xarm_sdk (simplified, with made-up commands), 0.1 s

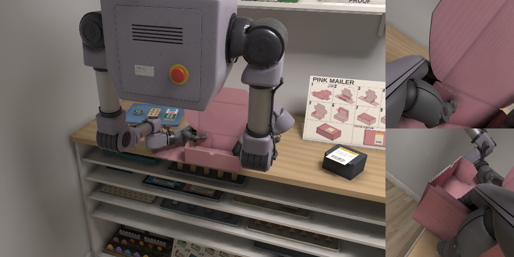R 377 -145 882, -7 12 -99, -10 99 12, 24, tips 15 28 124, 22 67 125, 5 67 126, -13 67 122, -36 86 110. L 451 43 915, 4 -98 -19, -99 -2 -12, 2, tips 17 -48 120, 22 -67 125, 5 -65 124, -12 -62 122, -31 -62 110. Base. Camera -786 -328 1593, 85 29 -44, 33 -94 1
right.set_servo_cartesian([376.8, -145.4, 882.2, 172.8, -3.0, -173.7])
right.set_gripper_position(211)
right.move_thumb(15.3, 28.5, 124.3)
right.move_index(22.3, 67.3, 125.4)
right.move_middle(5.0, 67.3, 125.6)
right.move_ring(-12.6, 67.3, 121.8)
right.move_little(-36.3, 86.4, 109.9)
left.set_servo_cartesian([450.9, 43.0, 914.6, -147.0, -76.7, -121.2])
left.set_gripper_position(20)
left.move_thumb(16.9, -48.4, 119.5)
left.move_index(22.2, -66.7, 125.3)
left.move_middle(5.0, -64.6, 124.4)
left.move_ring(-12.1, -62.2, 121.6)
left.move_little(-31.1, -61.7, 109.6)
base.move(0.0, 0.0, 0.0)

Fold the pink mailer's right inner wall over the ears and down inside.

right.set_servo_cartesian([376.0, -145.4, 886.3, 174.0, -3.4, -173.8])
right.set_gripper_position(223)
right.move_thumb(15.4, 27.5, 124.7)
right.move_index(22.5, 67.2, 125.4)
right.move_middle(5.0, 67.2, 125.6)
right.move_ring(-12.6, 67.2, 121.9)
right.move_little(-35.8, 84.6, 109.0)
left.set_servo_cartesian([446.8, 42.4, 907.4, -151.2, -76.7, -117.4])
left.set_gripper_position(0)
left.move_thumb(18.4, -75.4, 102.5)
left.move_index(20.3, -41.9, 116.2)
left.move_middle(5.0, -53.8, 120.2)
left.move_ring(-12.1, -56.8, 119.6)
left.move_little(-31.3, -61.6, 109.7)
base.move(0.1, -0.1, 0.0)
